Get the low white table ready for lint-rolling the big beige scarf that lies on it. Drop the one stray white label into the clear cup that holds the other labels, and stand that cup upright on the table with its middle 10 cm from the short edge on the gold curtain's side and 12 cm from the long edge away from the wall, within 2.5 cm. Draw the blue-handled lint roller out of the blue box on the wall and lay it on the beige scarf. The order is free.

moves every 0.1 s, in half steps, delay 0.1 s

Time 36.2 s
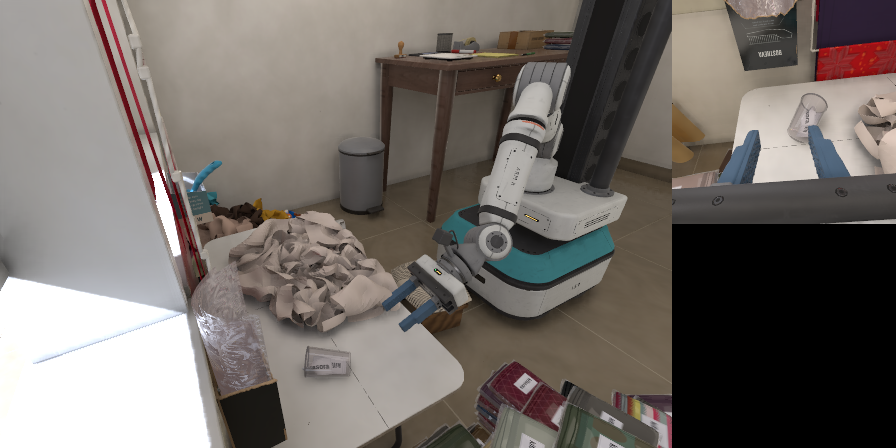C530 R523621366419544461457500590048e609534447

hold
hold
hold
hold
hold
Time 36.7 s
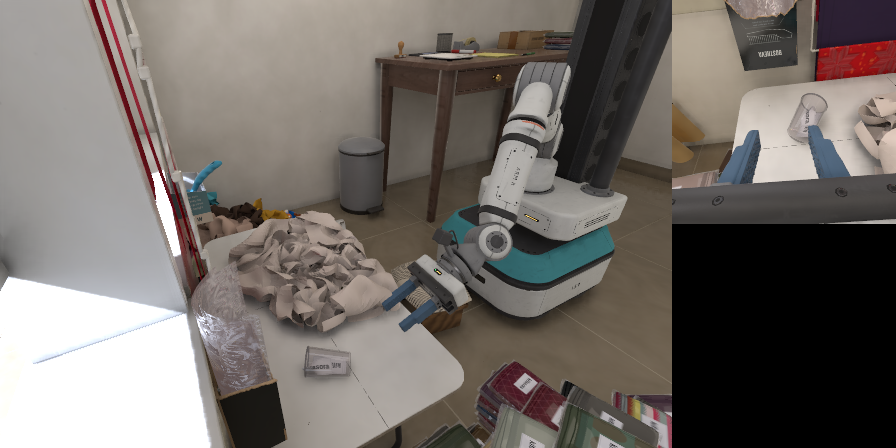C530 R523621366419544461457500590048e609534447

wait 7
R489506499501502498513
R477514498501504496526
R456528497502508493500
R439536495504512491537
R424544495507514488500
R422544494507512486522
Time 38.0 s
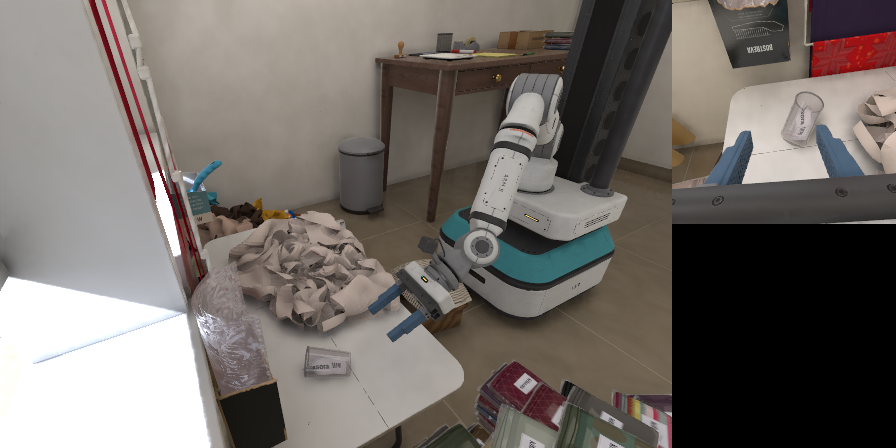C530 R515626365419548466462500592068e605541445

R430542494505510486500
R441536495503510489500
R459526494502506491500
R472516497501504496500
R487506499
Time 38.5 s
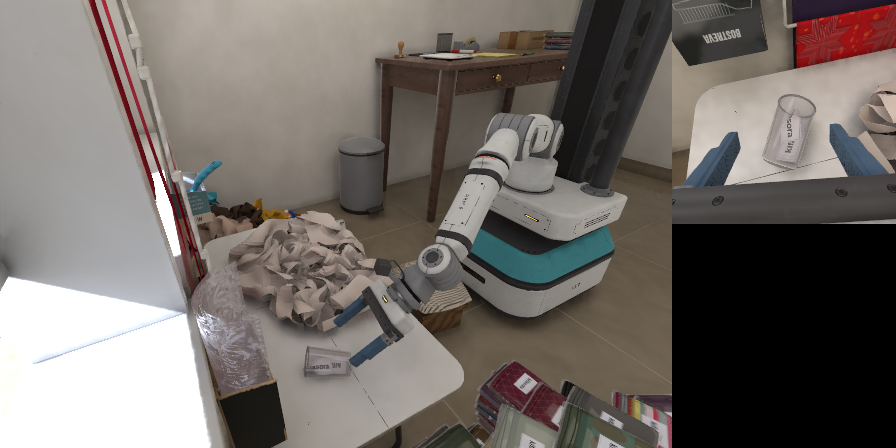C530 R499636364422558476470500596090e596561443

hold
hold
hold
R498506499
R493514498
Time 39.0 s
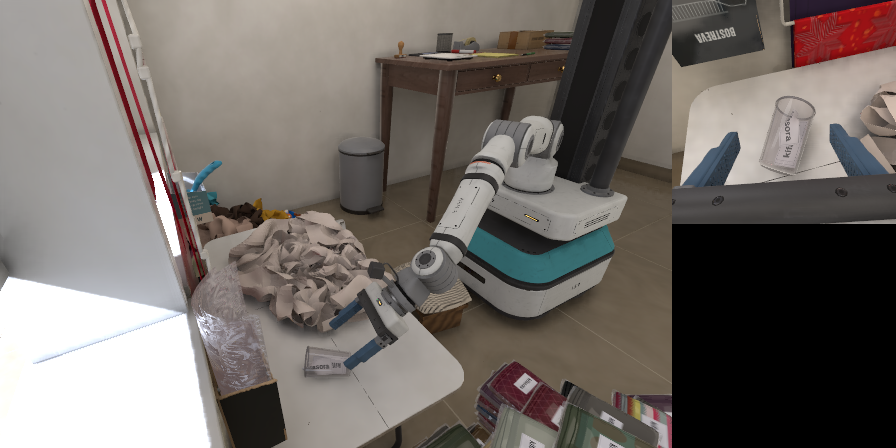C530 R497637364422558477471500596090e596563443

R486530495
R482538494
R480544493
R480542493
R482536494
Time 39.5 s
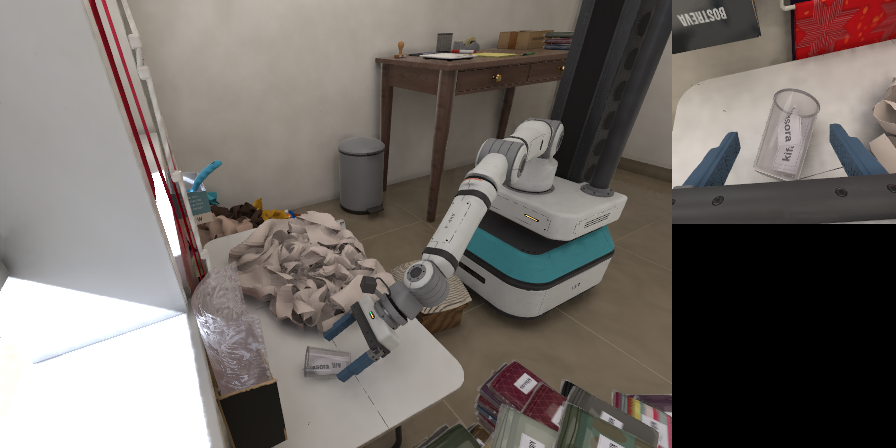C530 R494646362422559477471500596090e594574443

R484528496
R489516499
R494510500
hold
hold
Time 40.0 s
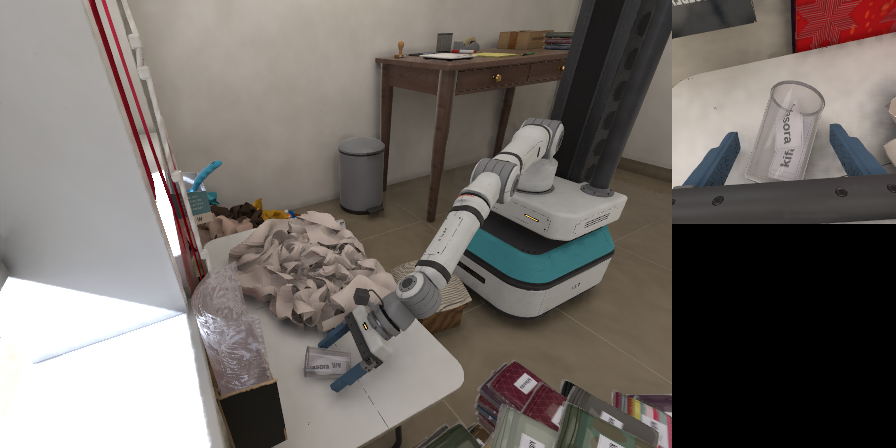C530 R491651361422559477471500596090e593586443

hold
R500498500500500500460
R500500500500500500460
R500500500500500500460
R500500500500500500465
hold
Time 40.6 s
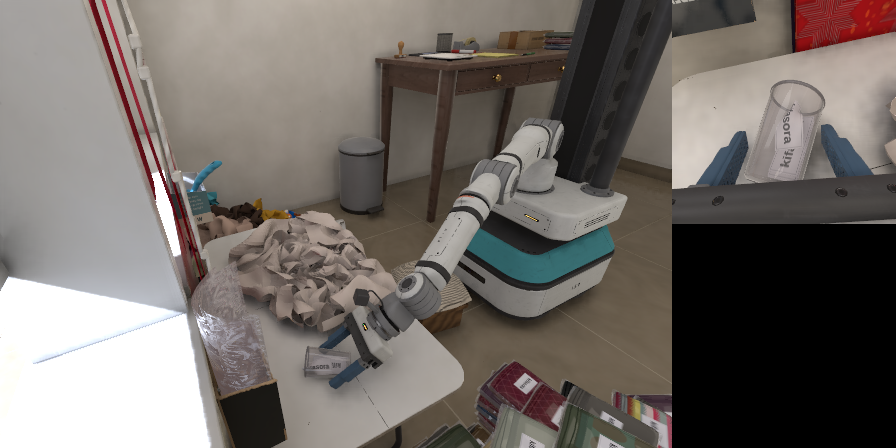C530 R491651361422559477471500596069e593587443

hold
hold
hold
R500496500
R501492502499502502500
R505486505498502507500
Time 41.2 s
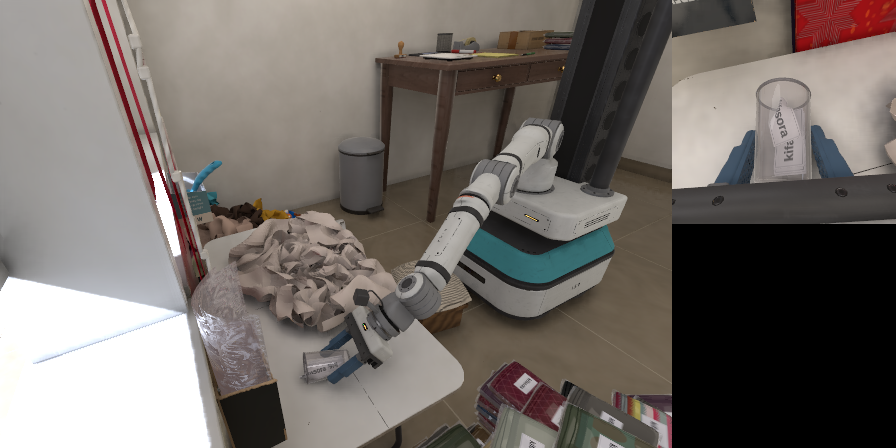C530 R491651361422559477471500596051e593587443

R517482508497500511500
R533480514499500511500
R551484520498500507500
R567490526499500504500
R577496534
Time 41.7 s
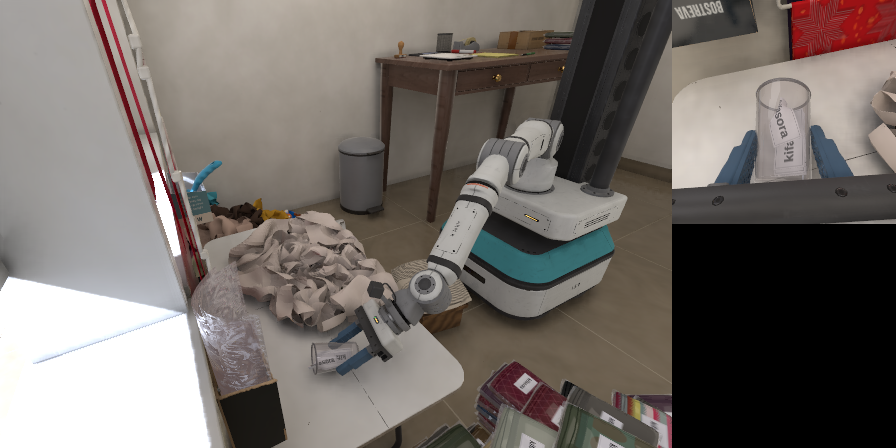C530 R496647364418552476472500596051e595571442

R584498536500500500500
R584498538
R584500536
R579502535
R572506531501500496500
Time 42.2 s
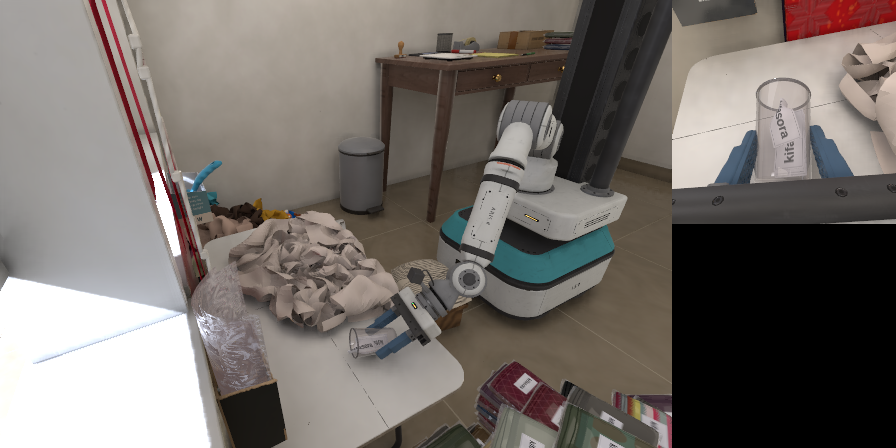C530 R517647373418551475471500596051e603551442

R559510526502500493500
R542514520502502491500
R531518515504502491500
R520516511504500491500
R512512507502500493500
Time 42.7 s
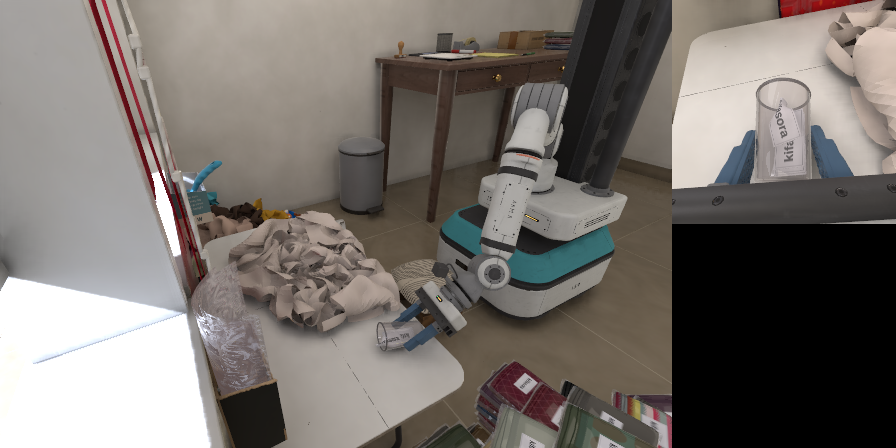C530 R530649379421556476471500596051e608544442

R507508504
hold
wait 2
R500502500500500500526
hold
hold
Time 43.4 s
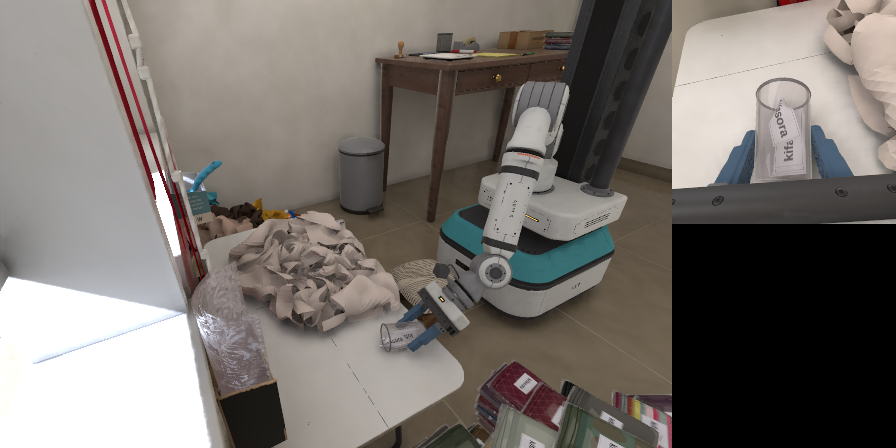C530 R532651380422558477471500596051e608543442

hold
hold
hold
hold
hold
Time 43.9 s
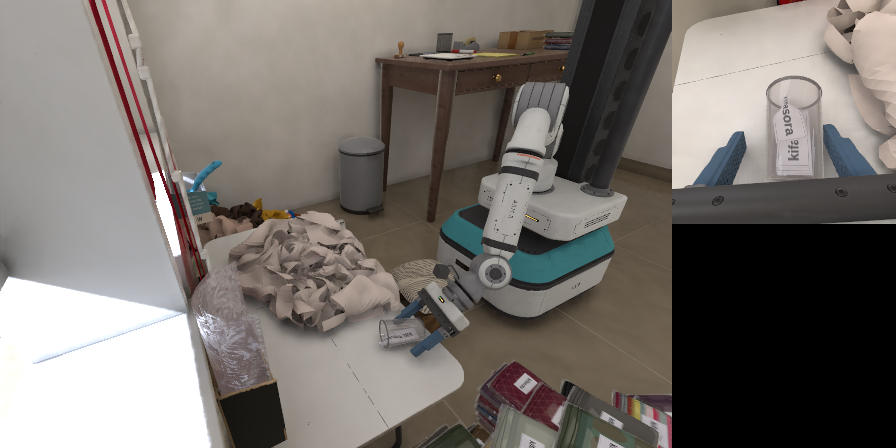C530 R532651380422558477471500596077e608543442

R499498502501500496500
R497500503504500491500
R494500502507502486500
R494504500508502477500
R491502498507500473500
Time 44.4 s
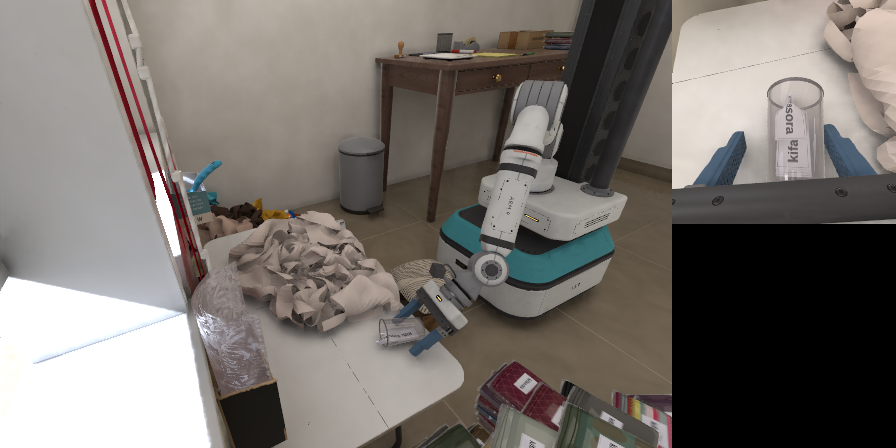C530 R532652380426563479472499596077e608542443

R491500498507498473500
R495500497507500473500
R493498498506500476500
R493500498506500476500
R492502500508500475500
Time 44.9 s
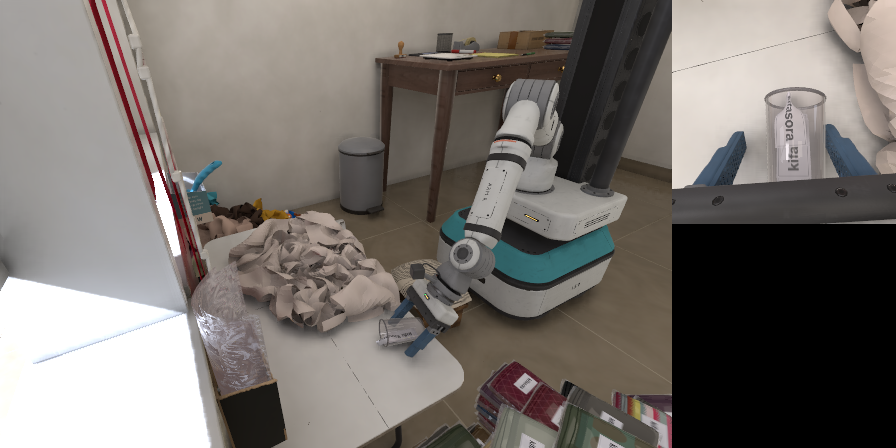C530 R530652380442579483472499596077e604542446

R492502500511502470500
R490504501512502466500
R491506496511500462500
R493508496512500458500
R497506495511498456500
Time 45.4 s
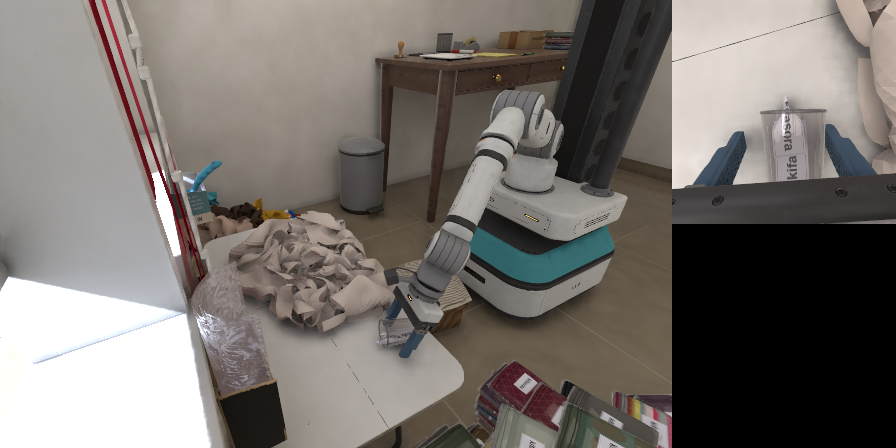C530 R527653379464593491473499596077e598549447

R497504495510498458500
R497502497508498467500
R502502499505498478500
R502500501503500489500
R501500502501500496500
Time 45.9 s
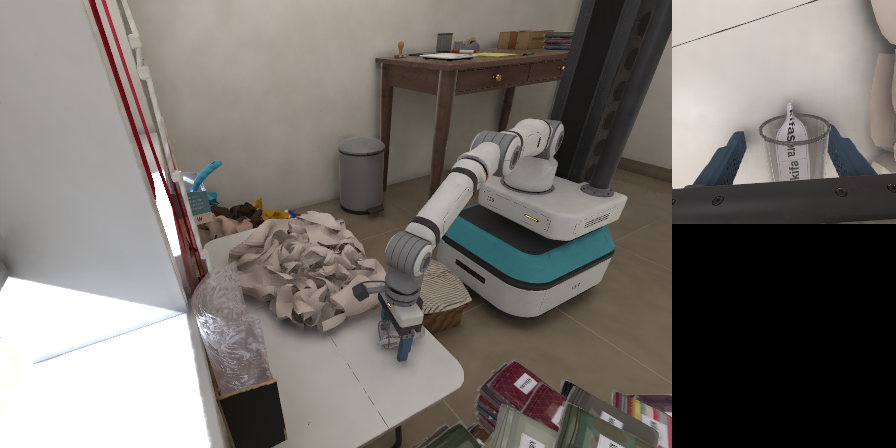C530 R527654378495600498471500596077e590571446

R500500500
hold
hold
R500500500500500500468
hold
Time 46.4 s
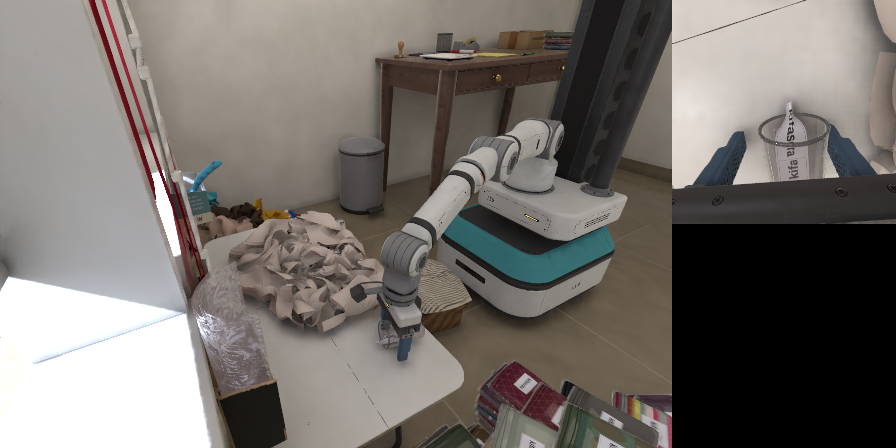C530 R527654378497600499471500596077e590573446

hold
hold
hold
hold
R499498498
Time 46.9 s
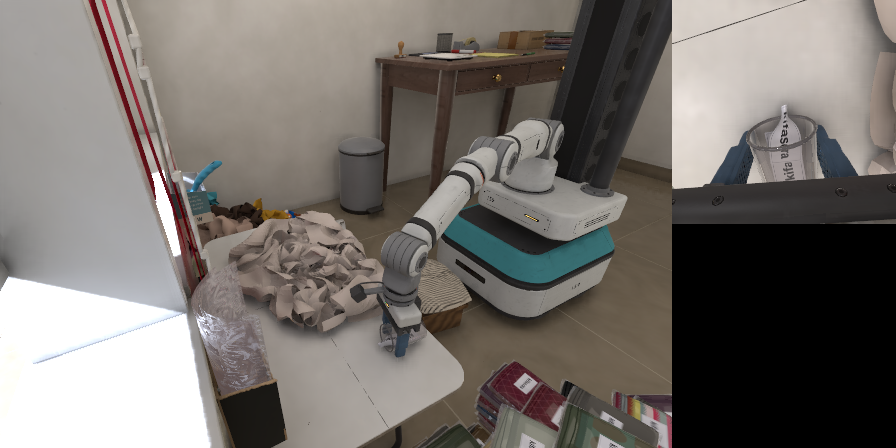C530 R527654378497600499471500596056e590574446

R497492497500500506500
R497486495497500513500
R494472491493500522500
R491466490490500532500
R491462488488500540500
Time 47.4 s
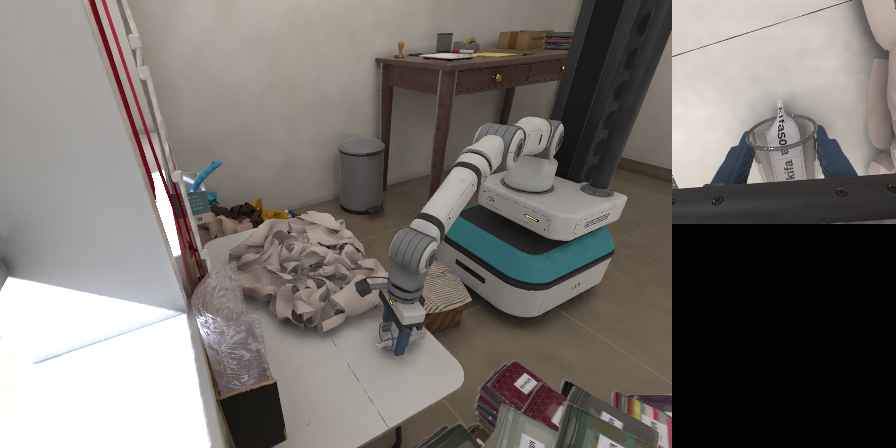C530 R526650377486599496471500596056e592566446

R493464487489500544500
R495466487489498544500
R495468487486498543500
R496474486487498538500
R496480486489498536500
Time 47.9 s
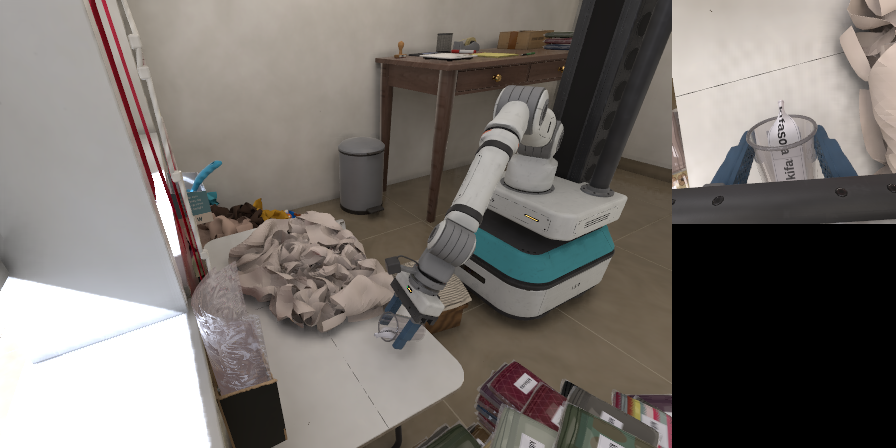C530 R524642374451586486470499596056e600545447

R496484486490498534500
R499484488490498532500
R497486488489498530500
R497486488490498532500
R493488489488500534500
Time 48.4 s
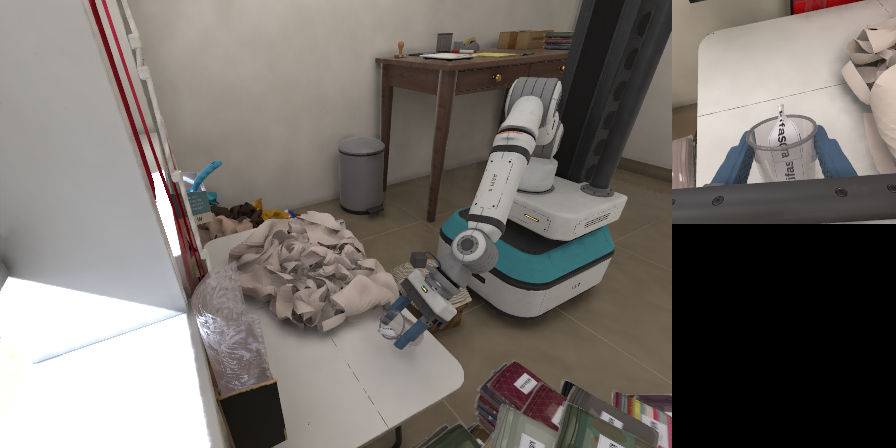C530 R523638371430568478469499595056e605541445

R495488489487500538500
R495488487486500541500
R497490482486498543500
R495490483485498543500
R497492482485496543500
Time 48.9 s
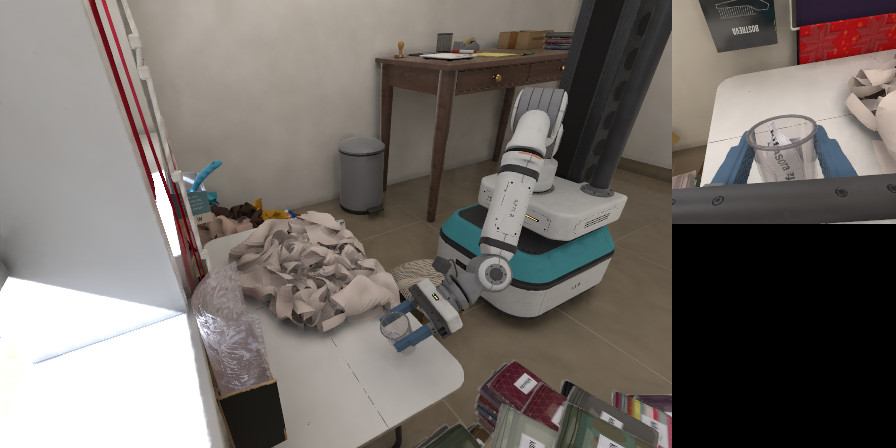C530 R522636368412538471468499595056e608546441

R500494484484496541500
R500498485485498539500
R502498491487498530500
R501500496493498520500
R499496498497500511500
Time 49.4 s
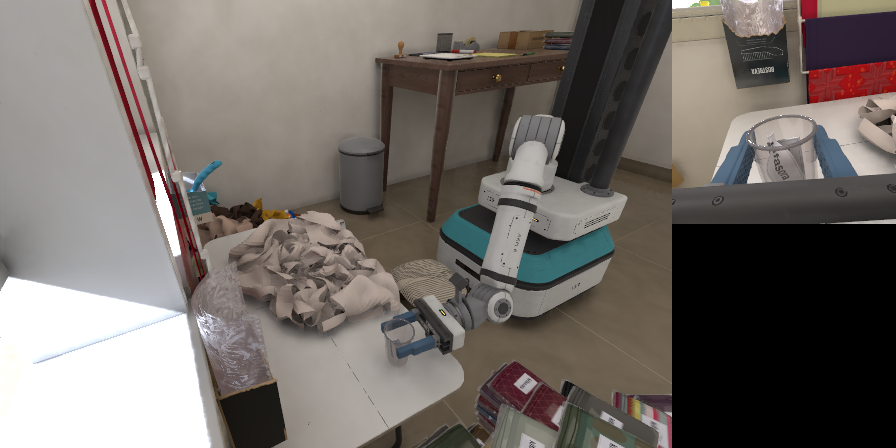C530 R522635364406506466466500594056e608559436

hold
hold
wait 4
R498498501
hold
hold
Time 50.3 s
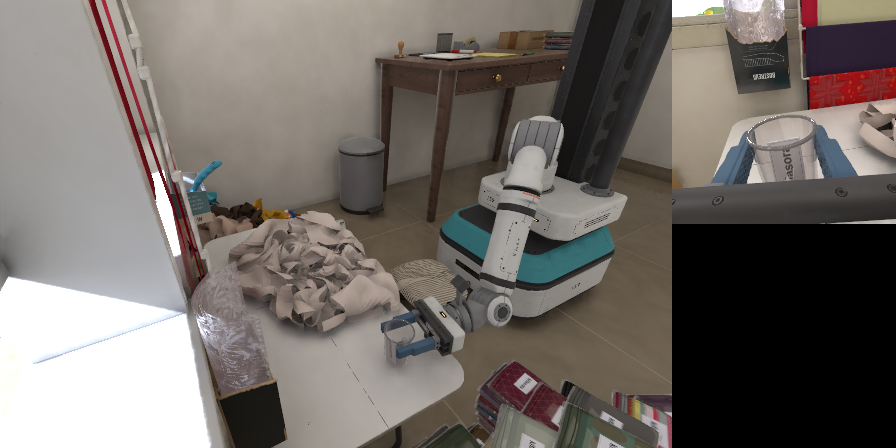C530 R522635364406503466466500594056e607562436

hold
R500502500
R500506500
R500510500
R500510500
R500510500
R500508500
